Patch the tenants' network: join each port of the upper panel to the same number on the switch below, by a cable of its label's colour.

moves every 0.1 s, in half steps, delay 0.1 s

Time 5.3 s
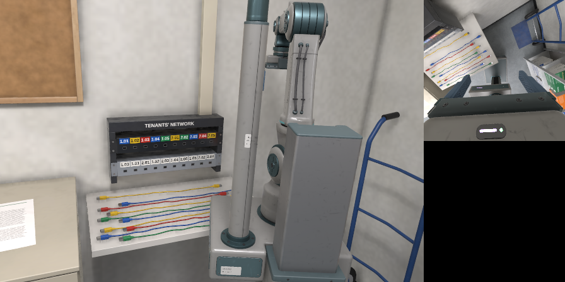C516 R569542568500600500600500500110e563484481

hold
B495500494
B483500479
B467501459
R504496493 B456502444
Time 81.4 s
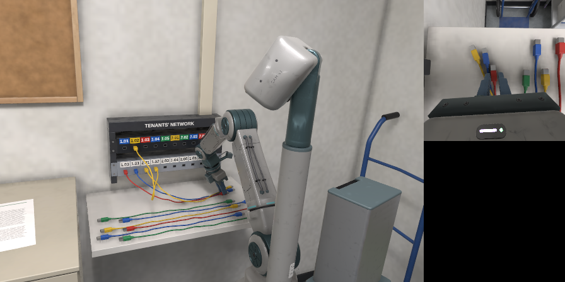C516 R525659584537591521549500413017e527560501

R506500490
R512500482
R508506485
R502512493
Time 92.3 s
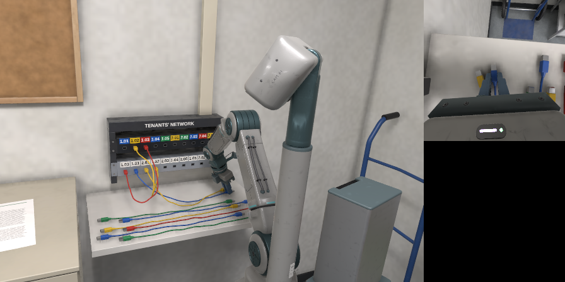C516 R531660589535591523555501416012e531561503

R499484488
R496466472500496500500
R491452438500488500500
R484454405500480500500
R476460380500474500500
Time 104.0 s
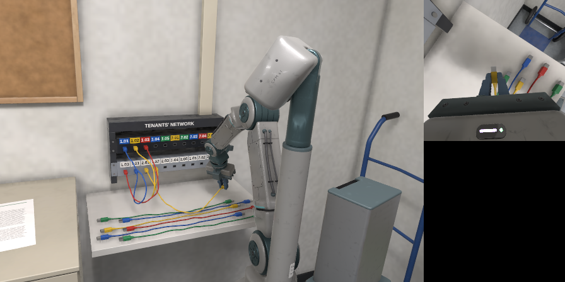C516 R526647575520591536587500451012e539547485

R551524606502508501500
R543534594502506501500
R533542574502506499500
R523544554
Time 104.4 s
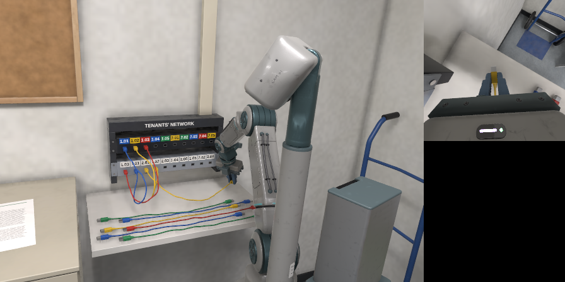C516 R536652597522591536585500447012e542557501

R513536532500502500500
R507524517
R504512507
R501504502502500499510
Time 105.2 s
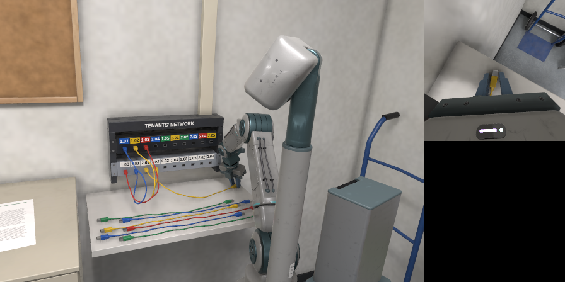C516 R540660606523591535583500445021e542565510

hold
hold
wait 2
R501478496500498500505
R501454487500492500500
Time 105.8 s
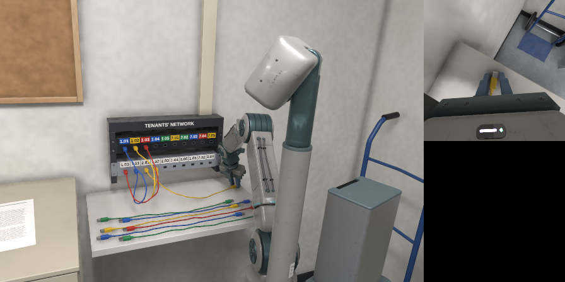C516 R540660605523591535583500445021e542565510

R499428461500478500500
R498414434500464500500
R495406410500454500500
R493406396500448500500
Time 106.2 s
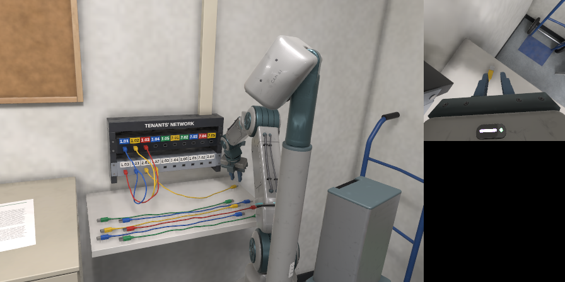C516 R540647598518591538591500458026e546555499

R487412389500444500500
R476418386500444500500
R451436387498444501500
R423454389498442501500
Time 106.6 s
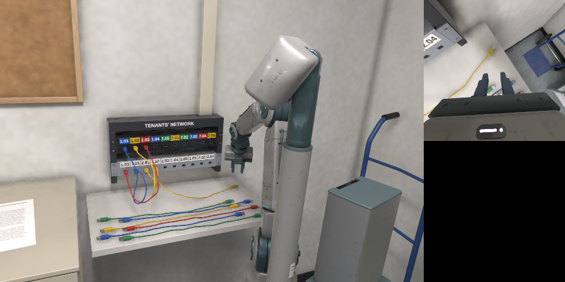C516 R537629576502590543600500495026e553541472

R400476397498442501500
R386490405498442501500
R377498412498442501500
R376500413498442501500
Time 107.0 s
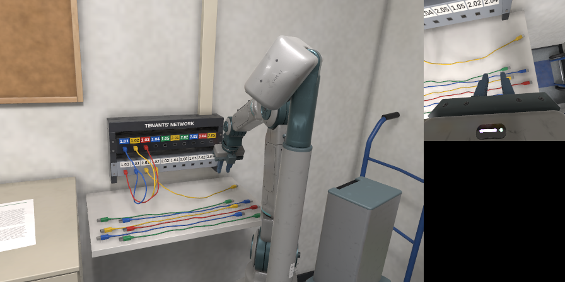C516 R518623554485590540594500535026e550536453

R376500413498442501500
R377500410498440501500
R377500412500440500500
R377500412501442502500
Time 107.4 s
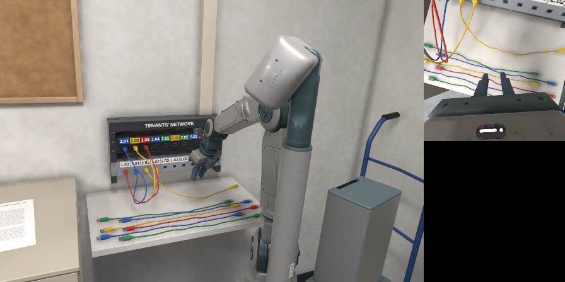C516 R492623537471591530571500570026e547536447

R378500414499444502500
R380502413498442501500
R382516415498442501500
R388536419499444502500e483514580
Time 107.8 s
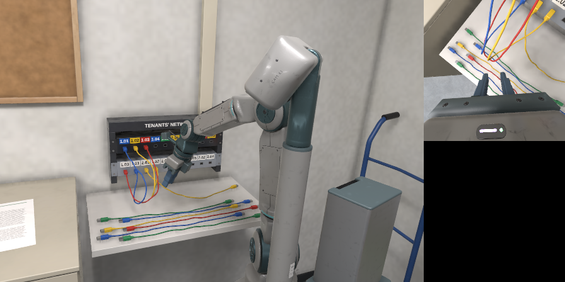C516 R467623519461591516537500593026e545536451

R406570433499444502500e476524607
R427598454501448502500e466536624
R437612489500462500500e450548626
R443604525498478501500
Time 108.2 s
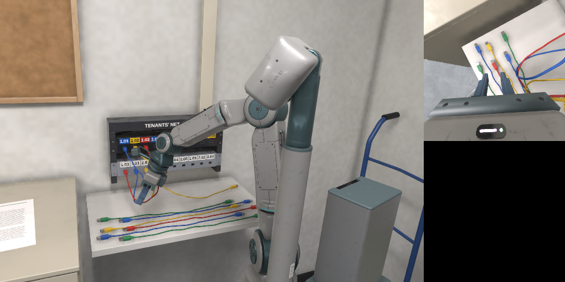C516 R447636505458591499497500600026e540541471

R451576555
R463544569
R475518559
R485508542
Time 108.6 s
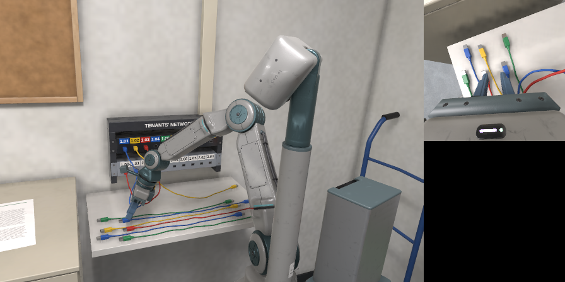C516 R436652514458591494487501599026e530552491

R494502523
hold
hold
hold
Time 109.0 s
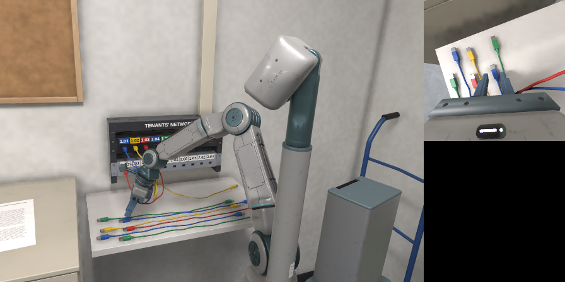C516 R434653519458591494487501599026e528555494

hold
R492514500502504501500
R485528500502506501500
R487534497500506500500
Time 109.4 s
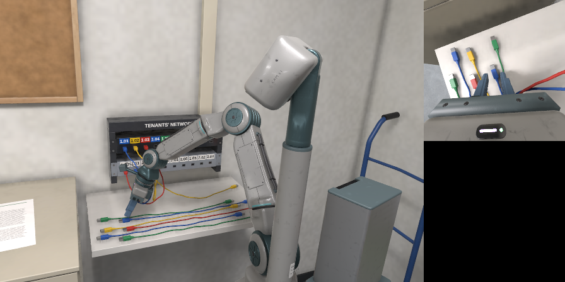C516 R434654520458591495489500599026e528555494

R494526500500504500491
R498514501
hold
hold
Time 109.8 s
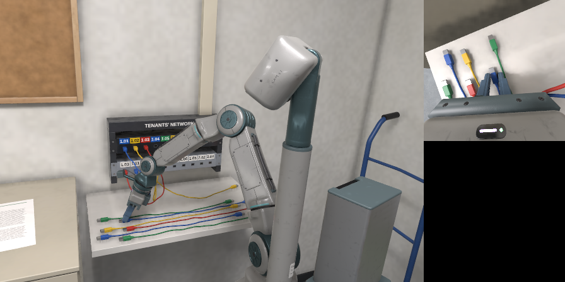C516 R432659519457590497491499600018e524557495

hold
R501500496
R502502491
R500506492
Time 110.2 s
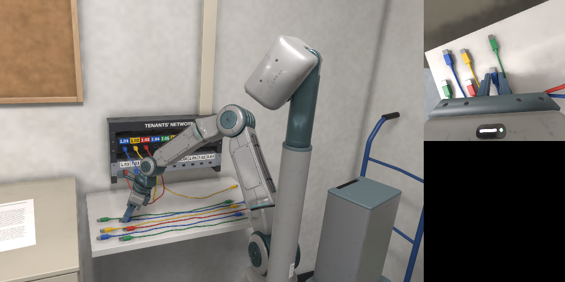C516 R432660519458590497491499600017e524557495

R499512496
R500510500
R502504499500500500482
hold
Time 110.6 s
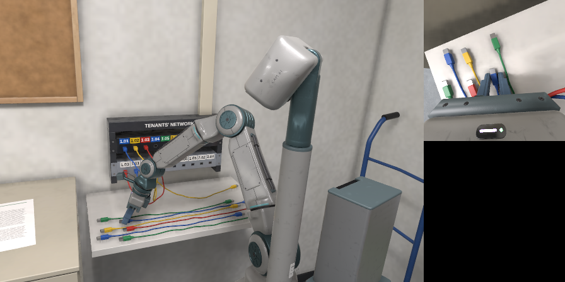C516 R432661518457590497491499600018e524557495

R501504502
hold
hold
hold
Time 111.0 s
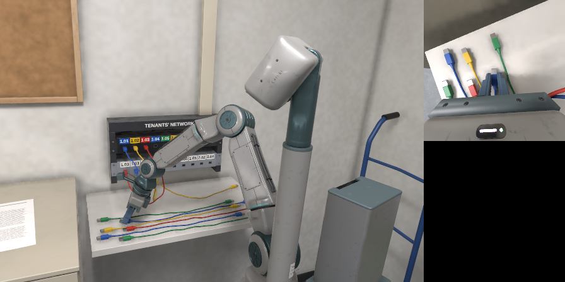C516 R432661518457590497491499600013e524557495

R500500500
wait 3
R500500500500500500510
R500500500500500500507
hold
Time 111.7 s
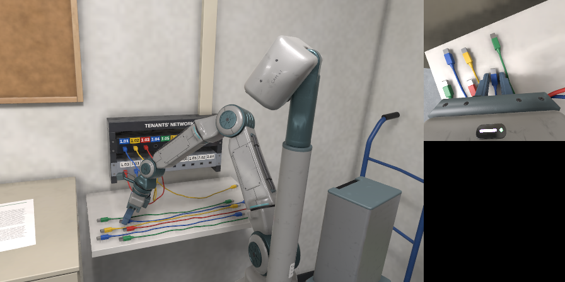C516 R432661518457590497491499600023e524557495

hold
R502500501
R509500502
R513500503
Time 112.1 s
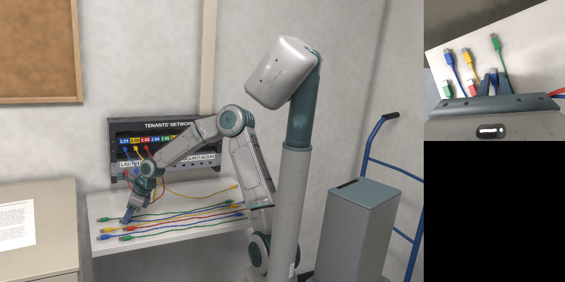C516 R432661518457590497491499600020e524557495

R509502502
R502504501
R500504500500500500480
hold
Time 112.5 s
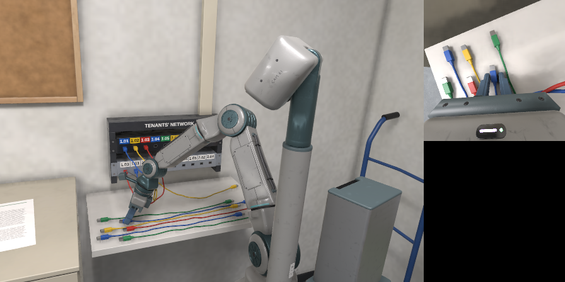C516 R434661518457590497491499600020e525556495

hold
hold
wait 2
R500486500
R504468493500502500500
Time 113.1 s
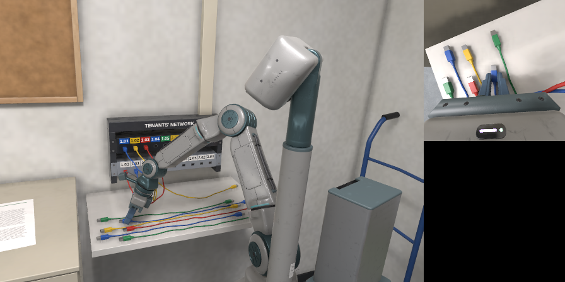C516 R434661518457590497491500600013e525556495

R516454462500512500500
R533456433499522498500
R558470425499530498500
R580482446500534500500
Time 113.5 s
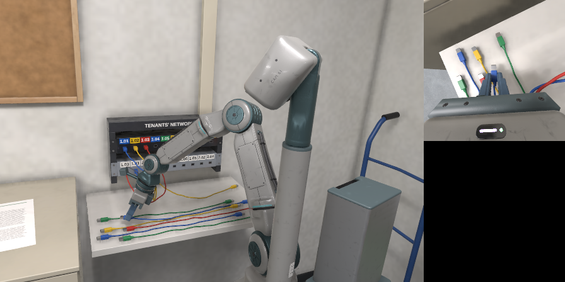C516 R437653511457590500500500600013e529549485

R601478488500536500500
R613462524499538498500
R616452544499538498500
R617448546499538498500
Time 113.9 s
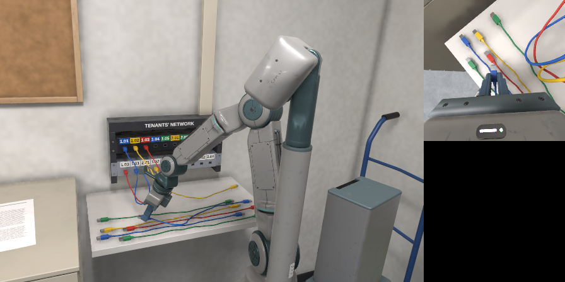C516 R456648506459590512525499597013e540539465

R614446549499538498500
R609446556500540500500
R587448579500540500500
R558452602499538498500
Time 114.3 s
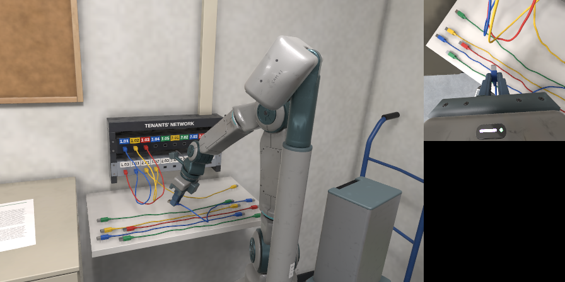C516 R480637516464590522551500586012e546536445

R518464622499538498500
R486476627500538500500
R464482629502540499500
R457486627502540499500
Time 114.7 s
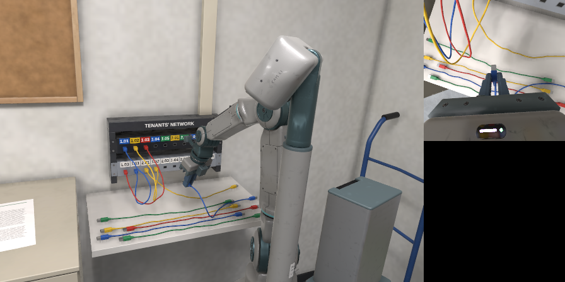C516 R486629539472591531573500568012e547537456

R455494621502538501500
R459504611502534501500
R464514593502528499500
R471520573500520500500
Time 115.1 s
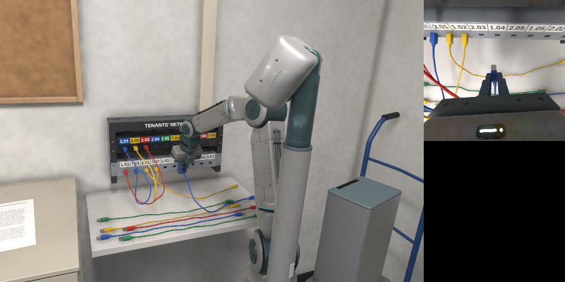C516 R478627564481591537589500546012e541543478

R479520550501512502500
R486516531
R492508515502502499500
hold
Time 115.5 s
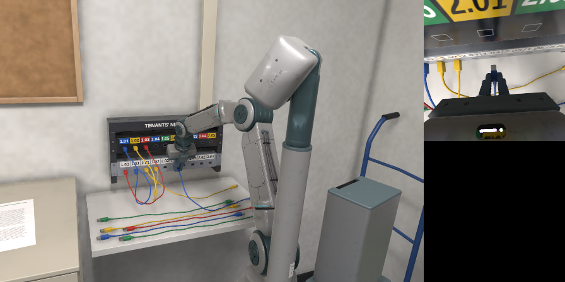C516 R474631576484591539593500537012e535549488

hold
hold
hold
R496500509499500502500
R493502519
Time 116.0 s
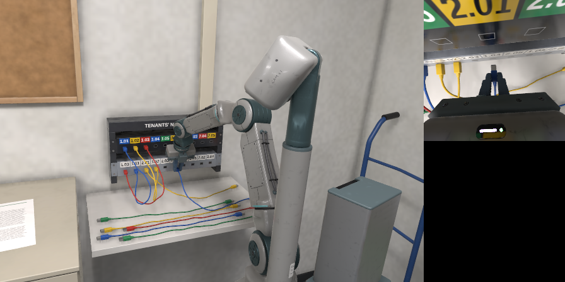C516 R473631576485590540593499537012e534550489

R493502521
R494500514
R494500510
R496500509
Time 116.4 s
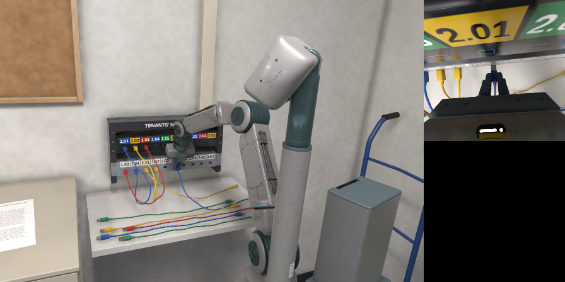C516 R472632580484591539593500537012e534552492

hold
R499500504
hold
hold
R496500509
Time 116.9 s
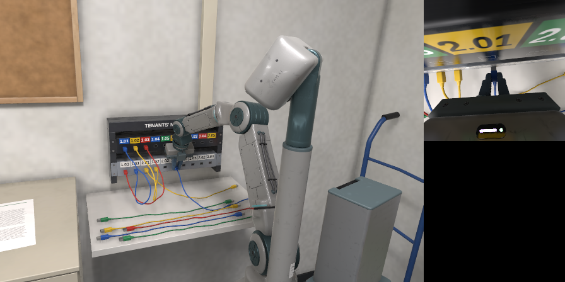C516 R472632581484591539593500537012e533552493

R494500516502500501500
R493500519
R493500519
R493500521505500503500
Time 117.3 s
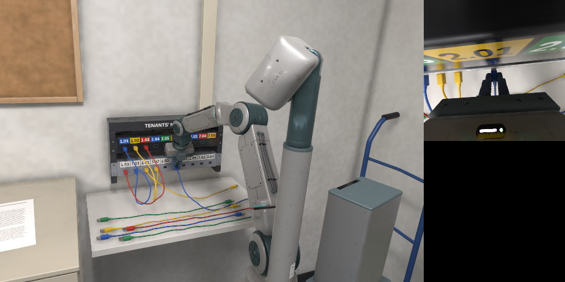C516 R471632582485591539593500537012e533553494

R491500521
hold
hold
R497500505502500501500
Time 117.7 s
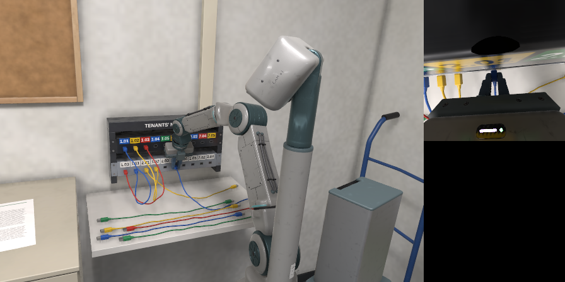C516 R471632583484591539593500537012e532554495

R501500498
hold
R503500497500500500500
hold
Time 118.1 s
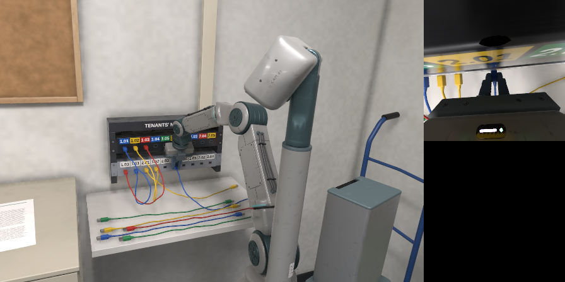C516 R471632583484590540593501537012e533553494

hold
R502500499
R502500499500500500510
R502500499500500500509
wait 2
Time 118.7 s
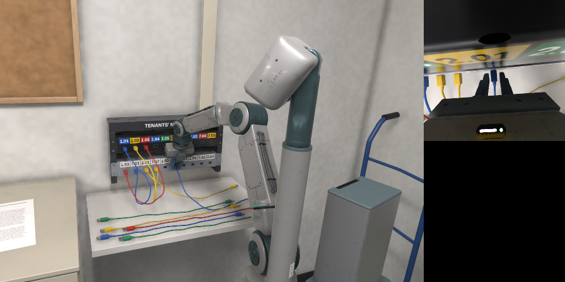C516 R471632583483590540593501537022e533553494

R499498498
R506484490
R515472481500506500500
R536472467500522500500
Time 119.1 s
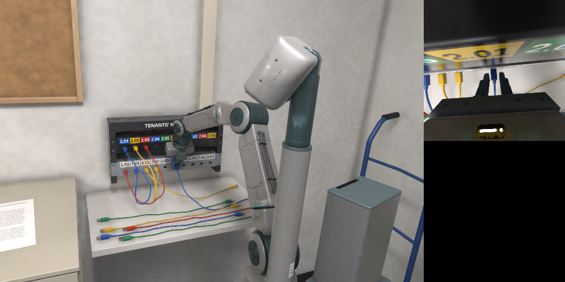C516 R472630581484590540593501537021e533553493

R558486455499538498500
R574502446499550498500e512466438
R584514445500558500500
R587522446498560501500
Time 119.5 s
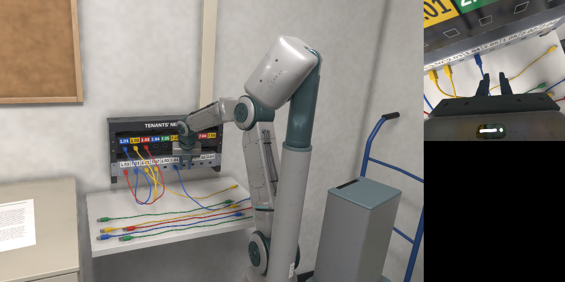C516 R484628572496590543600500509021e535546482

R587524446498560501500
R587526446499562498500
R589526446499562498500
R587526446499560498500
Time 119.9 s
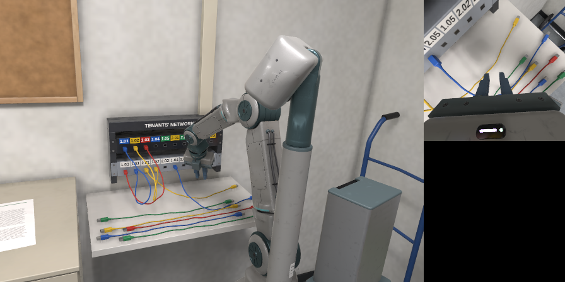C516 R502633560514590540594501466021e537542472

R587526448500560500500
R585532447498560501500
R583536447498560501500
R576542454499558498500
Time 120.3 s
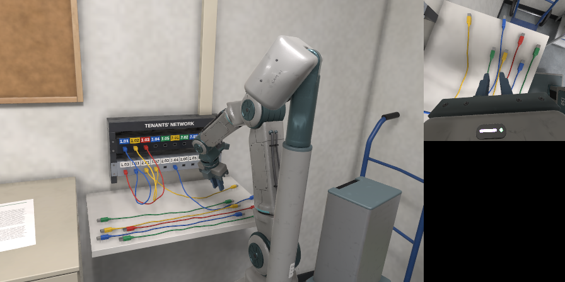C516 R520639549529591530571501429021e539540466

R568546460500554500500
R555548468500544500500
R542546473500534500500
R526538482499520498500
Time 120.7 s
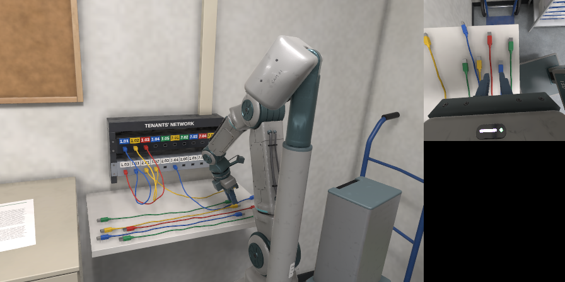C516 R533649541538591518542501409021e539540468

R516526489
R509512493
R503504497
hold
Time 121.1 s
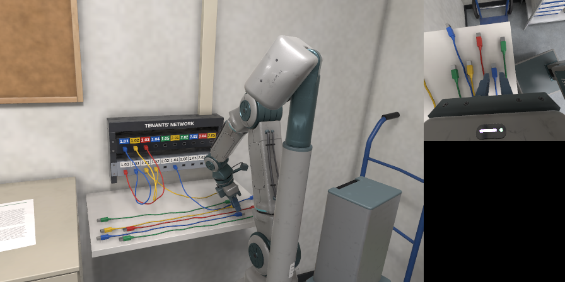C516 R536653538540590516536500407021e538541470

hold
hold
R505516503499500502500
R510534506
R509538504
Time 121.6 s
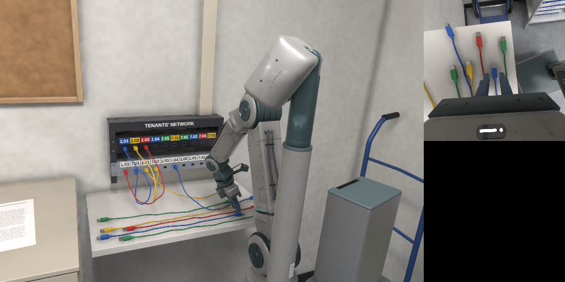C516 R537656539539591515536500407021e538541471

R504530501e498508521
R502516499
R500506500500500500478
hold
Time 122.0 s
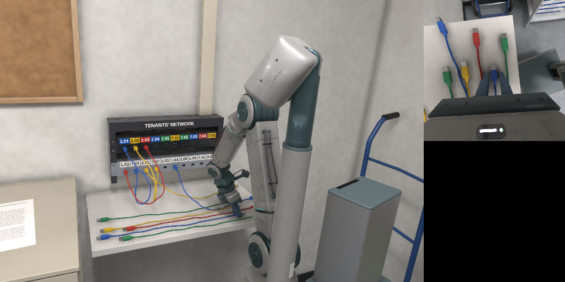C516 R538661539539591515536500407022e537543475

hold
hold
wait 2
R495484504
R489462505500496500500
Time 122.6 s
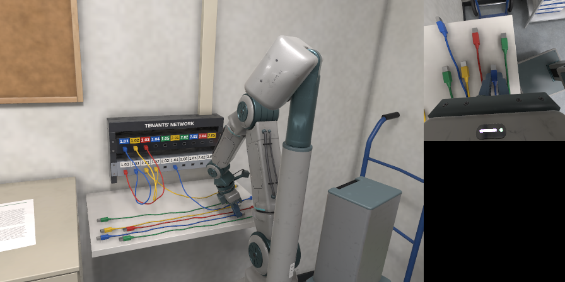C516 R538661539539591515536500407012e537543475

R479432508500482500500
R472410510500464500500
R456400514500450500500
R439402519500444500500
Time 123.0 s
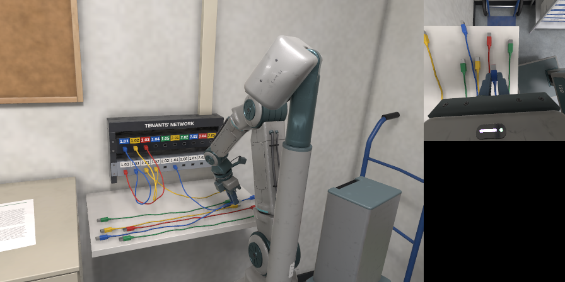C516 R533646541535591522552500415012e541540467

R417420530500440500500
R402444534500440500500
R390468537500440500500
R384482539500438500500
